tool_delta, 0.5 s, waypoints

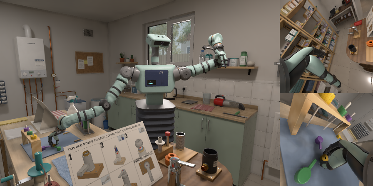R -596 547 1068, 0 100 0, -96 0 27, 20, tips 13 23 104, 18 56 105, 3 56 105. L 518 10 1090, 0 100 0, -9 0 100, 81, tips 13 10 103, 18 -89 104, 3 -90 105. Base. Camera 571, 0 17 99, 100 1 0

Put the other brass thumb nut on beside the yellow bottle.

R445511430500500483485t501508498i499495499m501496499 L500500500 B500500500
